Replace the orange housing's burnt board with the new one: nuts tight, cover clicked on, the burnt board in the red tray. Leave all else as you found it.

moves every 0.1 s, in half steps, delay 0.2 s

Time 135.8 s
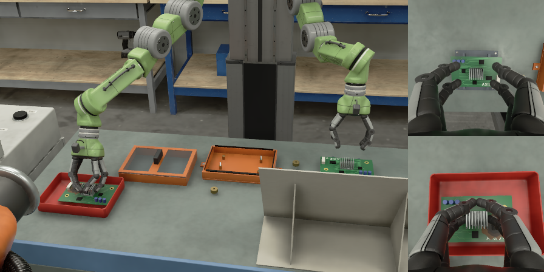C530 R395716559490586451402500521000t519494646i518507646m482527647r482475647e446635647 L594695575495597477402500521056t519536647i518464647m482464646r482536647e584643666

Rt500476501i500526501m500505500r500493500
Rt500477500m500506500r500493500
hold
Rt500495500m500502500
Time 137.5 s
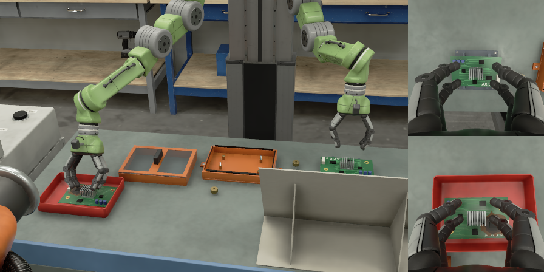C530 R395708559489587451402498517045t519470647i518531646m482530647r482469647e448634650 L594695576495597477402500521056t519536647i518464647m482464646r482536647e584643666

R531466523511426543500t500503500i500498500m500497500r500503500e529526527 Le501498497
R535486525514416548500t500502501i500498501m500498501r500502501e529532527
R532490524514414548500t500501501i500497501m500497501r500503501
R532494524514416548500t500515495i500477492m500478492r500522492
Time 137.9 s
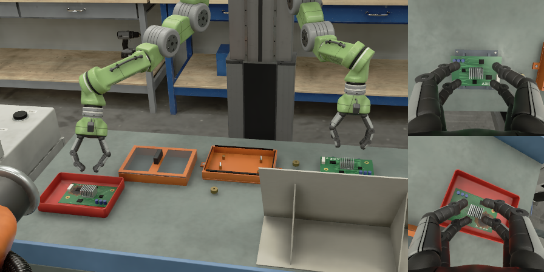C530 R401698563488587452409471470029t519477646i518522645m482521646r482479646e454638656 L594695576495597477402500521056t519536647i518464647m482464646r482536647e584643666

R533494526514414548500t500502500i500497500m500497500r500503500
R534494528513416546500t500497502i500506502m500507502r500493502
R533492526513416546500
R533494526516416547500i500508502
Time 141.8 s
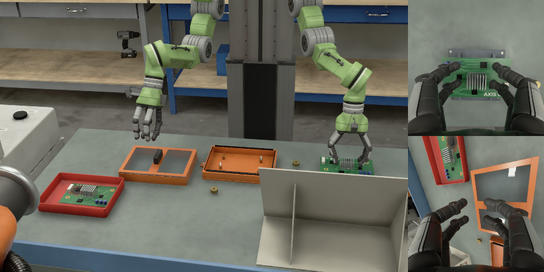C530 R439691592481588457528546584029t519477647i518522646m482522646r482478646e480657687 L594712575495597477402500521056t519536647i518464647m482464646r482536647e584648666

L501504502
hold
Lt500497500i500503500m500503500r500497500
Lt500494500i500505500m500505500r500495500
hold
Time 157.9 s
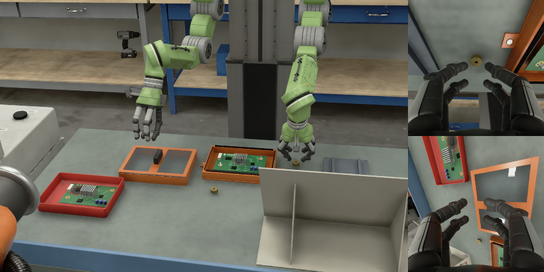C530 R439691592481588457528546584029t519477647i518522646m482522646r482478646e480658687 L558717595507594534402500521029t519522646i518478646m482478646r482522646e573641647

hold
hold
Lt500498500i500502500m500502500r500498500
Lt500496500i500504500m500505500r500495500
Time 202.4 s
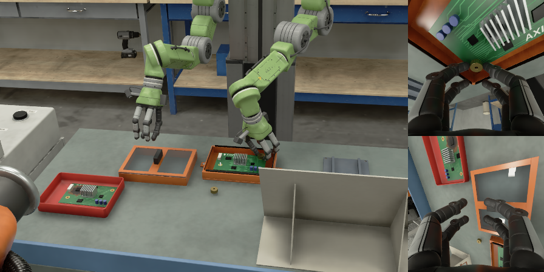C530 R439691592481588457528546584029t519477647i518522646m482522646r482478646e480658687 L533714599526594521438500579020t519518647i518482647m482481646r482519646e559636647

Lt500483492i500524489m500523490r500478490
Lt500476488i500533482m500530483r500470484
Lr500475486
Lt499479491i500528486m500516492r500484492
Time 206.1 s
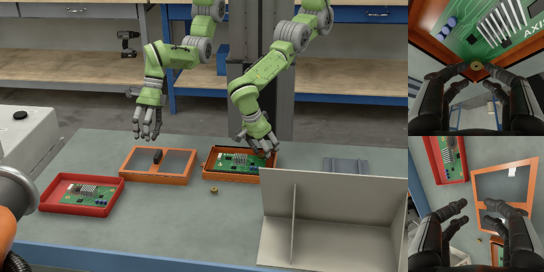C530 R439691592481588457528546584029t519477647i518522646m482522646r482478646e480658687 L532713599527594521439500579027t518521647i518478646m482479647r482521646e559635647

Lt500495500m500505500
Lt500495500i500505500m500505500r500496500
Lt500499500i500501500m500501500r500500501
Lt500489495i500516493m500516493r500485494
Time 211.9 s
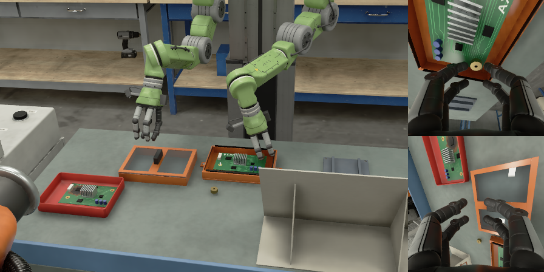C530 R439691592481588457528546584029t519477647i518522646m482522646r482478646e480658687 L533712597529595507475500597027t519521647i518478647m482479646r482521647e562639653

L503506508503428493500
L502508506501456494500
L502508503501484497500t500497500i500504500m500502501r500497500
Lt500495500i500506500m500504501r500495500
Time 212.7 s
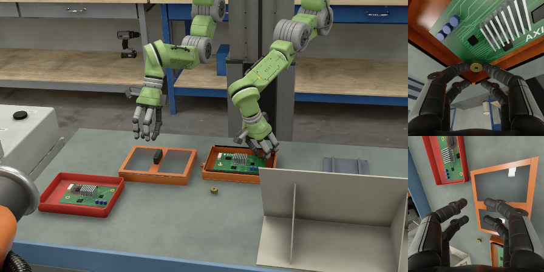C530 R439691592481588457528547584029t519477647i518522646m482522646r482478646e480658687 L533714599527594521438500579019t519517647i518482647m482483647r482517647e559635646

Lt500473485i500538476m500535478r500466478
Lt500478489i500532483m500521488r500479488
Lt500485493i500522489m500510495r500490495
Lt500484493i500523489m500511495r500489495
Lt500487495i500519492m500507497r500493497
L501498502500508500500
L503498501500516500500
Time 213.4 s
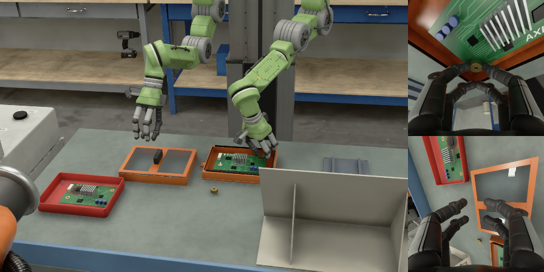C530 R439691592481588457528546584029t519477647i518522646m482522646r482478646e480658687 L533714599527594521438500579015t518516646i518484646m482495642r482506642e559635646

L502500499500528500500t500487494
L503500498500538500500
L503500498500550500500t500485493i500522490m500510495r500490495
L503500498498554501500t499482492i500526487m500514493r500486493
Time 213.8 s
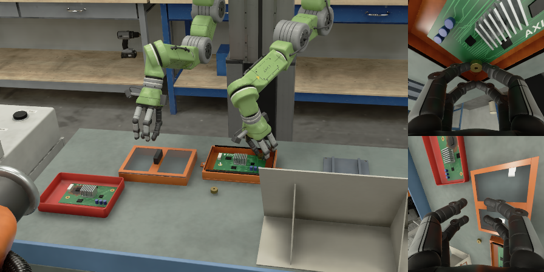C530 R439691592481588457528546584029t519477647i518522646m482522646r482478646e480658687 L533714598530594517451500587016t519516646i518484646m482495642r482506642e559636648

L502498499498536501500t499479490i500531484m500518490r500482490
L503498501499516498500t499477488i500534480m500521487r500478487
L506500501t499475486i500538477m500525484r500475484
L506498501500500500500t499472484i500541473m500528481r500472481
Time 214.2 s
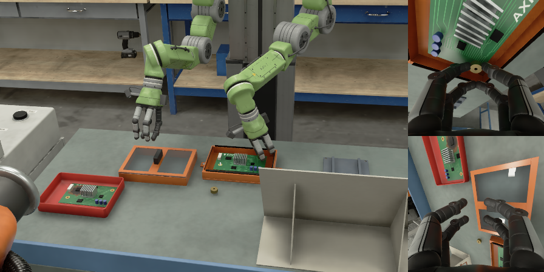C530 R439691592481588457528546584029t519477647i518522646m482522646r482478646e480658687 L533714597533594507478500598015t519515646i518484646m482495642r482506642e560638652

L507498503500504500500
L507498500500524500500
L508498497500544500500
L508498497500534500500
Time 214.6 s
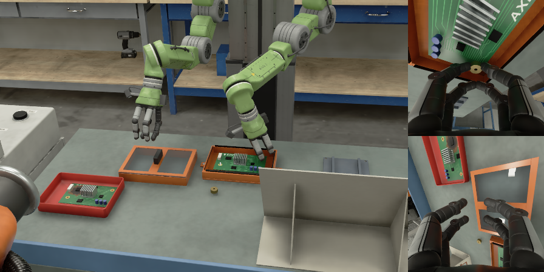C530 R439691592481588457528546584029t519477647i518522646m482522646r482478646e480658687 L533714597533594504486500599014t519514645i518485646m482496641r482505642e560639653

L510498501501514497500
L513500501i501538475
Le504510502
hold
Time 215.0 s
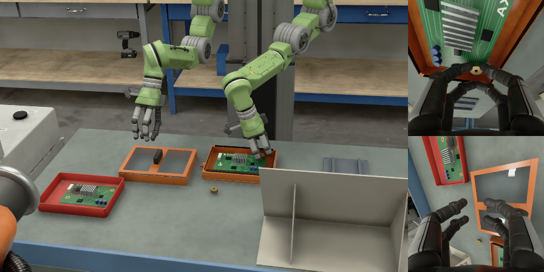C530 R439691592481588457528546584029t519477647i518522646m482522646r482478646e480658687 L532714596534594499502500600010t520512644i518487645m482496641r482505642e561640654

hold
Lt499480490i501530484m500521487r500478487
Lt500493497i500511496m500508496r500492496
Lt500501500i500500501m500499500r500501500
Lt500501500i500499500
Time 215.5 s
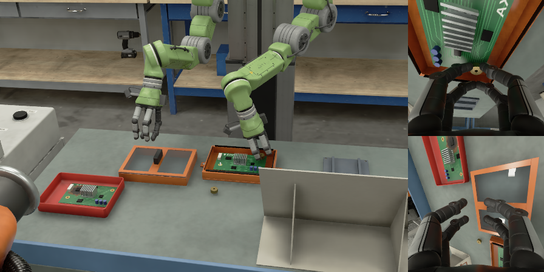C530 R439691592481588457528546584029t519477647i518522646m482522646r482478646e480658687 L532714596534594499502500600012t520514645i518486645m482495642r482506642e561641654

Lt499501500i500499500m500499500r500501500
Lt499501500i500499499m500499500r500501500
Lt499501499i500500499m500498500r500502500
Lt500501499m500498500r500502500
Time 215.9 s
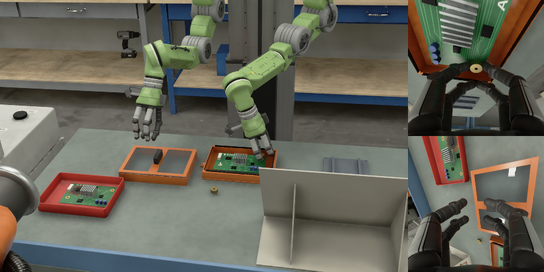C530 R439691592481588457528546584029t519477647i518522646m482522646r482478646e480658687 L533714596534594499502500600019t520517646i518482646m482493642r482508642e561641655

Li500500499
Lt500500499i500500499
L501496502
L502480503t500499500
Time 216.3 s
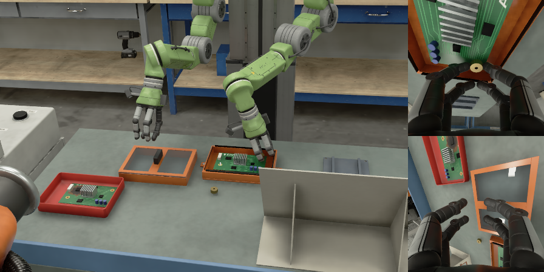C530 R439691592481588457528546584029t519477647i518522646m482522646r482478646e480658687 L533714596534594500501500600020t519518645i518482645m482491642r482510642e561641654

R506498501 L504460502498500501500
R517500494502498496500 L515436493498500504500
R534502483506496491500 L530426481494500506500t500501501i500499501m500493502r500507502
R555506467512494485500 L552440462489502509500t499502501i500498501m500490503r500509503
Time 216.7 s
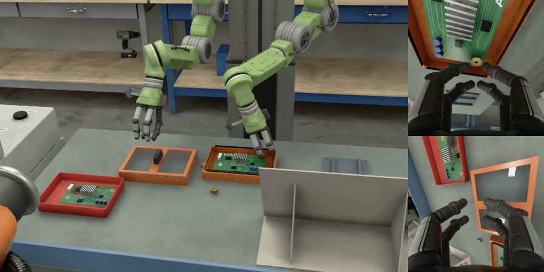C530 R440691592482589458528546585029t519477647i518522646m482522646r482478646e480657686 L534707596533594498502501600020t519518645i518482645m482491642r482510642e563638656

R573510455515492483500 L572462449486504511500t499503501i500497501m500490503r500509503
R584512449518490479500 L584476442484502515500t499503501i500498501m500493502r500506502
R584510449516490478500 L585482440482502516500r500504501
R584510449516490478500 L584484442482504516500i500499501m500498501r500503501
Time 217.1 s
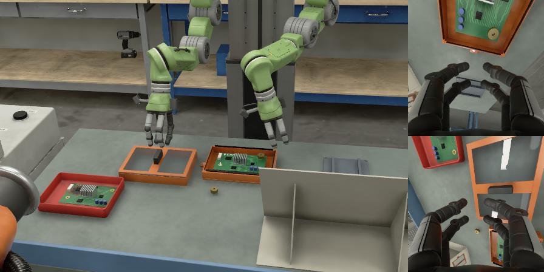C530 R455694583495594467528533590029t519477647i518522646m482522646r482478646e478654676 L547697585524596489503511599025t518520646i518480646m482481645r482519645e571637659

R585512450516490478500 L582482443481504515500m500498501
R583512452515490476500 L582482443481502515500
R584510449515490476500 L584482442481502515500
R584512449514490477500 L580484444481504515500
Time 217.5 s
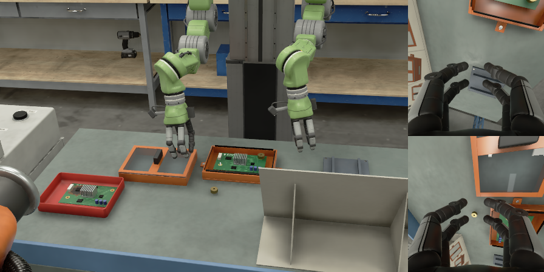C530 R475697571515597481525515596029t519477647i518522646m482522646r482478646e478647660 L567693571511596475503525597027t518521646i518479647m482479646r482521646e577640662

R582516450514490477500 L577486446483504514500
R570534457510492479500 L562486456486502511500
R555548467508494483500 L544490469488500508500
R530554483 L522494486
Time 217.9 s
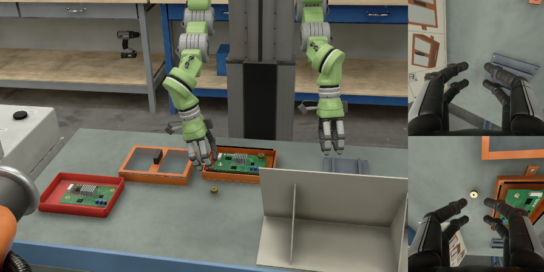C530 R490701562529595491520503598029t519477647i518522646m482522646r482478646e480640644 L580691560501594465502535594027t518521646i518479647m482479647r482521646e581641659

R509544496500500496500
R498528504
hold
hold
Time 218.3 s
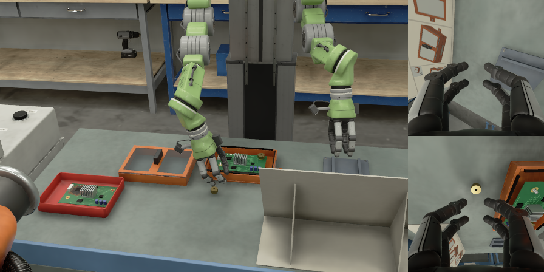C530 R495710559534594494519499598029t519477647i518522646m482522646r482478646e480641640 L583690558500593462501538593027t518521646i518479647m482479647r482521646e582642659

hold
hold
L501498502
hold
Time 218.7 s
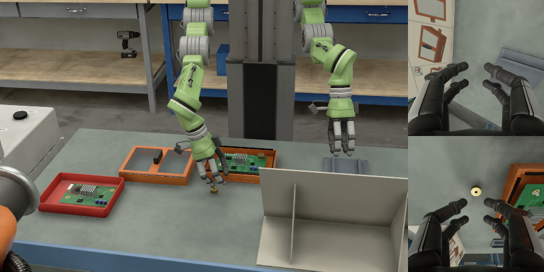C530 R494711559534594494519500598029t519477647i518522646m482522646r482478646e480641640 L583690558500593462501538593027t518521646i518479647m482479647r482521646e582642659

R498500504 L499496503
hold
hold
hold
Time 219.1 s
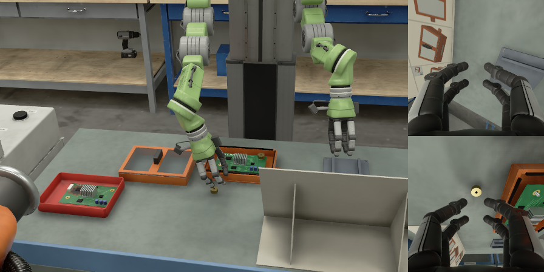C530 R494711559534594494519500598029t519477647i518522646m482522646r482478646e480641640 L583690558500593462501538593027t518521646i518479647m482479647r482521646e582642659

R501510502e500490493 Le501490497
R503522501e500490493
R504528502
R502528503
R499524503498500501500
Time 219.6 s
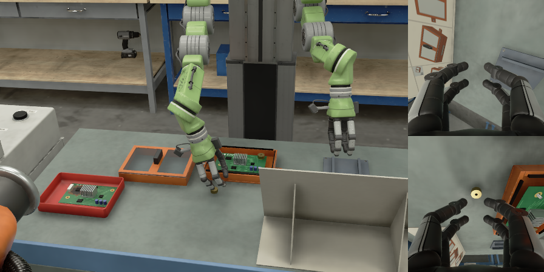C530 R495714559534594494519500598029t519477647i518522646m482522646r482478646e480640639 L583690558500593462501538593027t518521646i518479647m482479647r482521646e582641659

R499520503
R499510503
L499498503
R499500503
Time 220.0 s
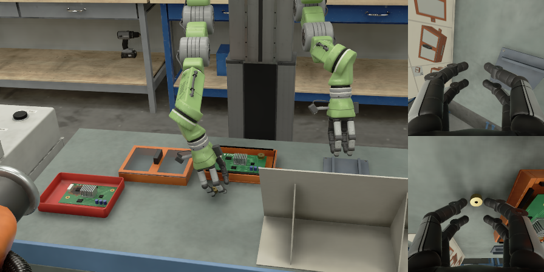C530 R495719559533594494519500598029t519477647i518522646m482522646r482478646e480641638 L583690558500593462501538593027t518521646i518479647m482479647r482521646e582641659

Rt500503500i500498500m500498500r500502500
Rt500506500i500496500m500495500r500505500
Ri500496500
Rt500506500i500496500m500495500r500505500
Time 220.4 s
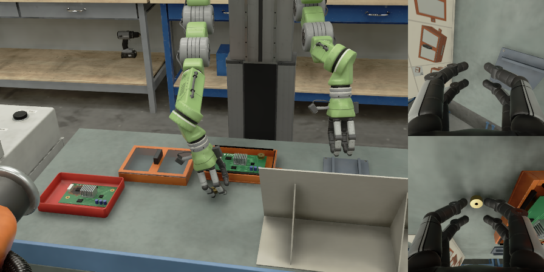C530 R495720559533594493519500598025t519480647i518521646m482520646r482479646e480641638 L583690558500593462501538593027t518521646i518479647m482479647r482521646e582641659

Ri500496500m500496500r500504500
Rt500506497i500492497m500492497r500508497
Rt500517492i500476489m500477489r500523489
Rt500525486i500465480m500468481r500532481
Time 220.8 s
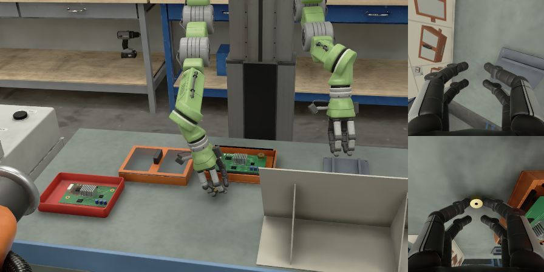C530 R495720559533594493519500598018t519484647i518518647m482515646r482485646e480641638 L583690558500593462501538593027t518521646i518479647m482479647r482521646e582641659

Rt500522489i500469484m500477487r500523487
Rt500521490i500470485m500482490r500518490
Rt500520491i500471486m500483491r500517491
Rm500484492r500516492
Rt500519491i500472487
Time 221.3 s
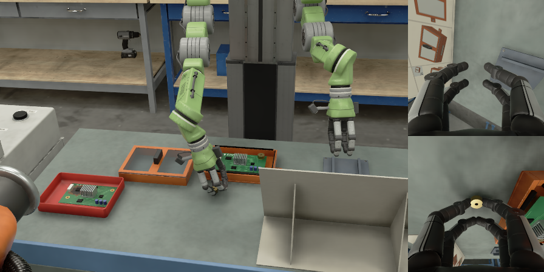C530 R495720559533594493519500598015t519486646i518517646m482505642r482495642e480642638 L583690558500593462501538593027t518521646i518479647m482479647r482521646e582641659

R499496503t500518492i500473488m500485493r500515493
R499486503t500517493i500475489m500486494r500514494
R499472503i500476490m500487494r500513494
R500450504t500516493i500477490m500489494r500511494
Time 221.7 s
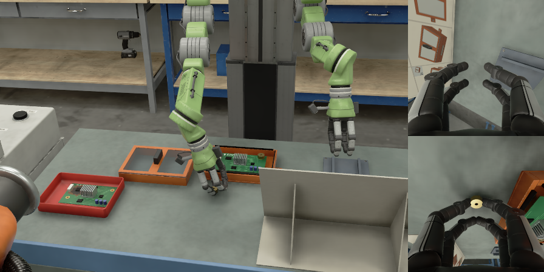C530 R495719559533594493519500598015t519486646i518517646m482505642r482494642e480641639 L583690558500593462501538593027t518521646i518479647m482479647r482521646e582641659

R503436512500496500500t500514494i500480492m500491495r500509495
R508442538500482500500t500512495i500482493m500494497r500506497
R513458568501466502500t500510496i500484494m500496498r500504498
R514478588501454502500i500485494
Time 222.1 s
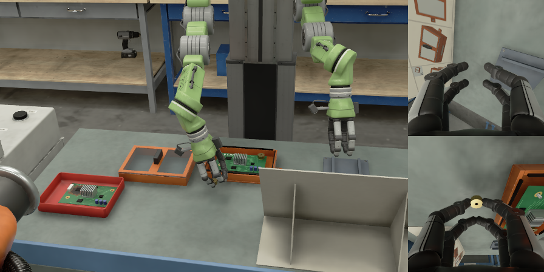C530 R495709561533594493517501599016t519486646i518517646m482505643r482494643e481640643 L583690558500593462501538593027t518521646i518479647m482479647r482521646e582641659

R516492595503450501500i500485495m500496499r500504499
R517500596503450498500t500510496i500486495
R515504590503454498500m500497498
R512514566503466498500t500509496i500486495m500497498r500503498
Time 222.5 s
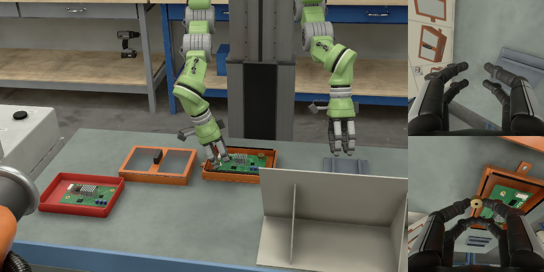C530 R498705579532595504485501599016t519485646i518517646m482506643r482493643e483644655 L583690558500593462501538593027t518521646i518479647m482479647r482521646e582641659

R509520540503480498500t500508497i500488496m500498499r500502499
R502514518503490498500t500507497m500499499r500501499
R500506507t500509497i500486495m500497499r500503499
hold
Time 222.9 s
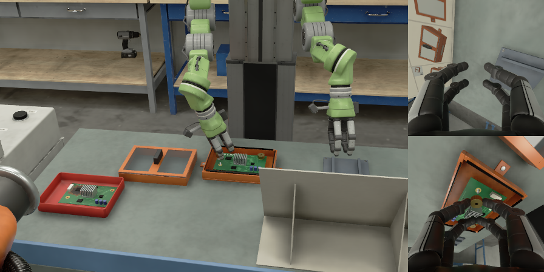C530 R500708591532594512464500593016t519485646i518518646m482507643r482493643e483647661 L583690558500593462501538593027t518521646i518479647m482479647r482521646e582641659

Rt500510496i500485494m500495498r500504498
Ri500486495m500496498
R499508503t500509497i500487496m500497499r500502499
R501518502t500508497i500488496m500498500
